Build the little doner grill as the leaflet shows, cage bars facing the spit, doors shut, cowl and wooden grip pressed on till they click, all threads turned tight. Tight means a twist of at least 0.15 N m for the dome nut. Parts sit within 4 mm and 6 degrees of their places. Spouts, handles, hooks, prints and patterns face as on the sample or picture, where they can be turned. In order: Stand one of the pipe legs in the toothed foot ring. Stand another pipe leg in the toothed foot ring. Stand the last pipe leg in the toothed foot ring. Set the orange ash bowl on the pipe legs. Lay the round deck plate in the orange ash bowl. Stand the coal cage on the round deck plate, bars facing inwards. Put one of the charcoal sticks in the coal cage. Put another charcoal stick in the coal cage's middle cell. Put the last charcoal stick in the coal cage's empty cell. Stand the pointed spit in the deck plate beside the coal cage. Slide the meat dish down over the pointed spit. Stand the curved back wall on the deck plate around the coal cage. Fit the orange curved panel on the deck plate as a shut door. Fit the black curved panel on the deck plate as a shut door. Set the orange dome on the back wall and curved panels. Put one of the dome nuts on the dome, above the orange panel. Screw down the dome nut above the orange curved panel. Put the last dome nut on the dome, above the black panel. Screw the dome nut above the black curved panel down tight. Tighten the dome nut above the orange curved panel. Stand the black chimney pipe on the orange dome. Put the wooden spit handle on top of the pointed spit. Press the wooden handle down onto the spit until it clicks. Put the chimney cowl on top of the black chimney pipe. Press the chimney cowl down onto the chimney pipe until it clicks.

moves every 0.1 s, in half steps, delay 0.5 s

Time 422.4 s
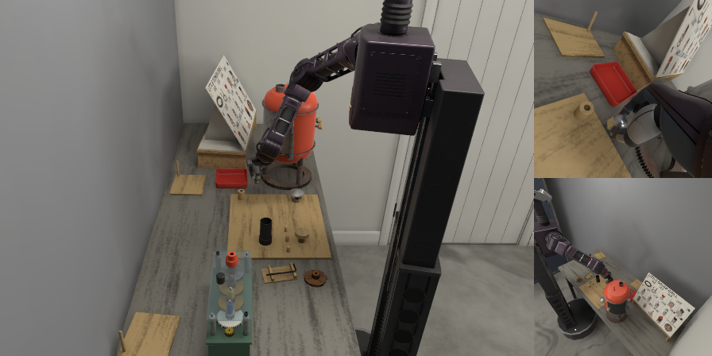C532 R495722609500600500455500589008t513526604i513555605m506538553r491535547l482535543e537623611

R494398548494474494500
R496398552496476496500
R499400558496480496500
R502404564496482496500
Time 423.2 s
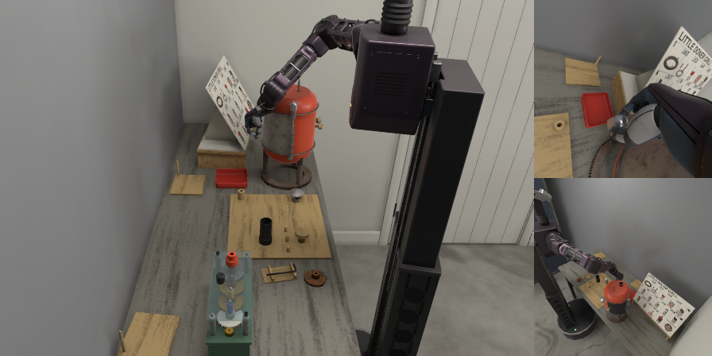C532 R493682621506600493427509568008t513526604i513555605m506538553r491535547l482535543e557594630

R526428579500484497500
R533434583499484499500
R541442586500484500500
R548448588501482501500
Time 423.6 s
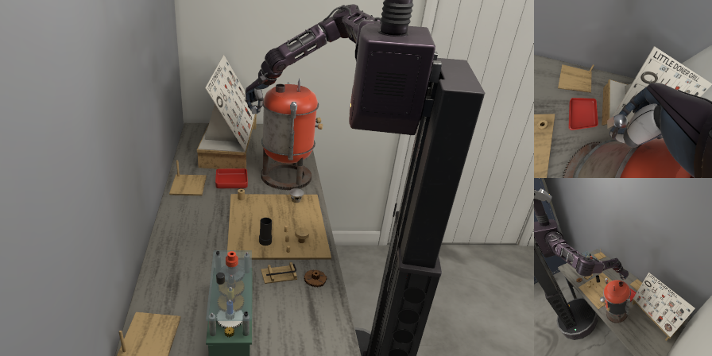C532 R494663635509599491420513558008t513526604i513555605m506538553r491535547l482535543e570587633

R555462586503482503500
R562474585504480504500
R574502576504480507500
R579528562506478508500
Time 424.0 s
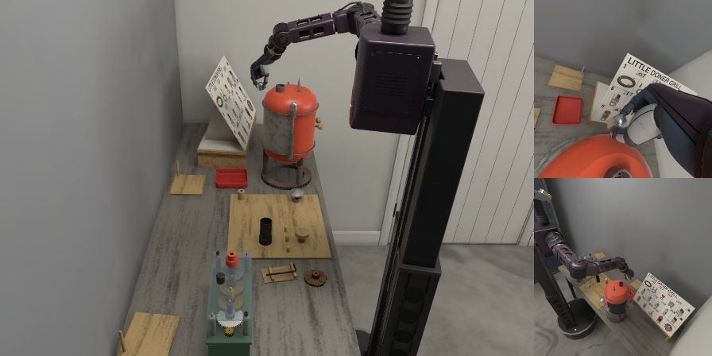C532 R499648652512599491414514549008t513526604i513555605m506538553r491535547l482535543e579585634

R569546544506474511500
R552548527504474513500
R530536513503478511500
R511520503503486508500
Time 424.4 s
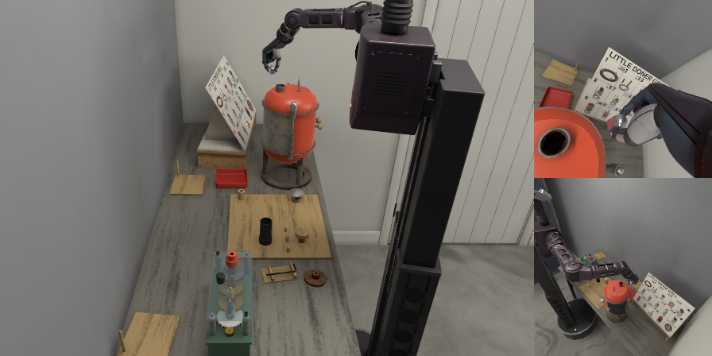C532 R510639670510599493408512538008t513526604i513555605m506538553r491535547l482535543e585585633

R501508496503492503500
hold
hold
hold
